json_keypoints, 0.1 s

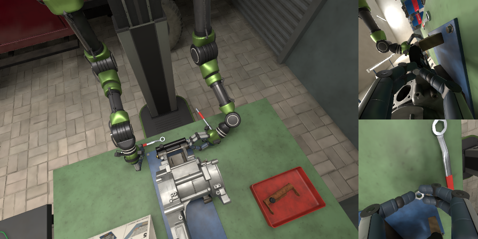R 446 -210 815, -3 11 -99, -97 24 6, 8, tips 0 -14 129, 12 9 131, -12 14 131. L 480 47 864, 0 -100 1, 48 -1 -88, 4, tips 0 10 143, 12 -11 145, -12 -11 145. Base. Camera 721 -56 1682, -43 10 -90, 33 94 -5
{"right": {"points": [450.3, -222.4, 933.9, 460.0, -213.2, 813.8, 432.5, -206.3, 815.5], "thumb": [0.0, -13.8, 128.8], "index": [11.5, 9.2, 131.2], "middle": [-11.5, 14.4, 130.9]}, "left": {"points": [480.0, 167.1, 862.7, 485.7, 47.0, 853.5, 474.2, 47.2, 874.7], "thumb": [0.0, 10.3, 143.5], "index": [11.5, -11.1, 145.4], "middle": [-11.5, -10.8, 145.5]}, "base": [0.0, 0.0, 0.000]}

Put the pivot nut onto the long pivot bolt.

{"right": {"points": [474.2, -244.6, 938.4, 469.1, -200.4, 826.5, 451.0, -193.7, 831.8], "thumb": [0.0, -11.7, 127.9], "index": [11.5, 6.9, 129.6], "middle": [-11.5, 11.3, 129.2]}, "left": {"points": [480.0, 167.1, 862.7, 484.8, 47.0, 855.1, 475.2, 47.2, 872.7], "thumb": [0.0, 1.6, 139.7], "index": [11.5, -3.8, 142.6], "middle": [-11.5, -3.4, 142.7]}, "base": [-0.1, 0.0, 0.000]}
